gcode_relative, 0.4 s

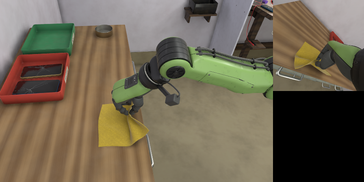R 562 -297 57, -9 -18 -98, 98 -17 -6, 0, tips 15 40 123, 17 54 125, 6 45 66, -10 43 57. Camera 601 95 507, -11 -72 -68, -99 13 2

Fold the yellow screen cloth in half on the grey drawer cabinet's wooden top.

G91 G1 X28.5 Y-2.4 Z-6.4 A1.9 B14.8 C2.5 S0.5
